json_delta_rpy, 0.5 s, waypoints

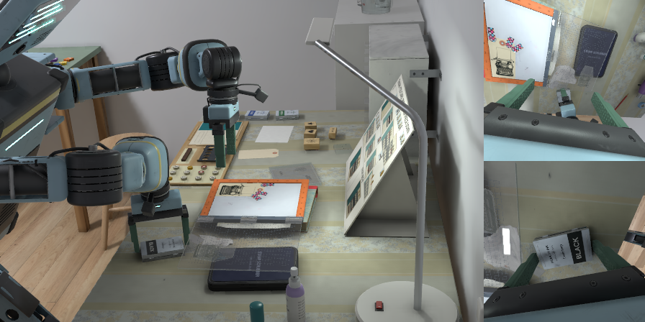R 400 95 24, -1 0 -100, -94 -35 0, 104. L 555 164 215, 0 -17 -99, 1 -99 17, 110. Base. Camera 875 -1213 808, -19 90 -40, 98 17 -7

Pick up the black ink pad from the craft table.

{"right": {"position": {"x": 0.2, "y": -0.1, "z": 17.5}, "rotation": {"roll": -0.1, "pitch": 0.3, "yaw": 0.0}, "grip": 0.73}, "left": {"position": {"x": 0.2, "y": 0.1, "z": -0.1}}, "base": {"forward": 0.1, "left": 0.0, "turn_left": 0.0}}
